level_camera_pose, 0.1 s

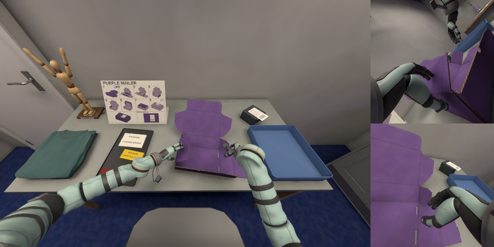R 209 563 313, -38 91 17, 64 13 76, 28, tips 13 19 105, 17 59 106, 3 60 105. L -41 598 331, 46 79 40, -60 61 -51, 66, tips 12 0 104, 18 -78 105, 4 -79 105. Base. Head 0 45. Camera 685, 0 74 67, 100 0 0
R552641328462591517564513576028t500500500i500500500m500500500 L490649333546579540440561449066t500500500i500500500m500500500 B500500500 E500500

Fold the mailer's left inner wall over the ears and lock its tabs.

R557642334463591518574517565028 L490650333546579540440561449065t500499500i500504501 E500501
